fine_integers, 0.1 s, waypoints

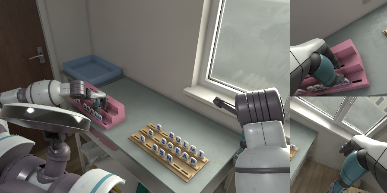R 379 -579 1248, 1 0 -100, 87 -50 1, 119, tips 21 -14 152, 30 130 154, 6 130 155. L 714 219 943, 12 0 -99, -99 11 -12, 8, tips 21 -38 153, 23 -78 155, 9 -55 89. Camera -183 -473 1738, 77 34 -53, 41 -91 1
37910,-57877,124806,27142,15712,91,11900,2135,-1361,15190,2992,12961,15360,578,13027,15451,71357,21943,94276,-20369,22685,-1161,832,2114,-3791,15347,2325,-7838,15520,864,-5487,8867

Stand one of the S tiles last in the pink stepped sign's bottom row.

37957,-57962,124728,27154,15708,104,11900,2124,-1353,15192,2996,12954,15362,572,13023,15453,71822,13097,98107,-20356,22697,-1121,851,2149,-3849,15390,2275,-7837,15518,864,-5473,9255
